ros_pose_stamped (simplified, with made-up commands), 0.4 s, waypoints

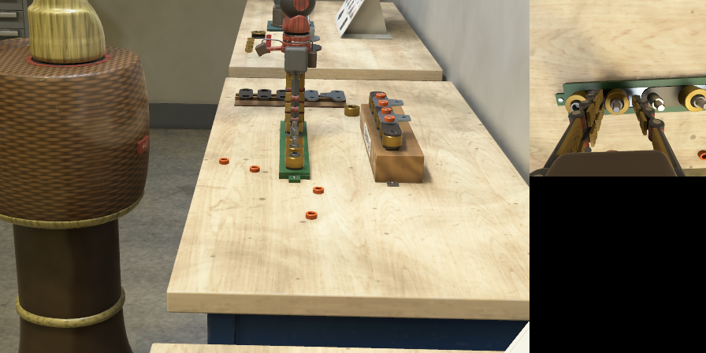R 498 214 47, 0 1 -100, 21 -98 -1, 49. Base. Camera 891 -1743 623, -22 92 -34, 97 23 1
pose: {position: {x: 0.4982, y: 0.2141, z: 0.0471}, orientation: {x: -0.995, y: -0.103, z: 0.000, w: 0.003}}
gripper: {position: 0.0485}
base: {forward: 0.0000, left: 0.0000, turn_left: 0.000}

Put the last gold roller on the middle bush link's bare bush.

pose: {position: {x: 0.5062, y: 0.2350, z: 0.0988}, orientation: {x: -0.995, y: -0.103, z: 0.000, w: 0.003}}
gripper: {position: 0.0545}
base: {forward: 0.0001, left: 0.0000, turn_left: 0.000}
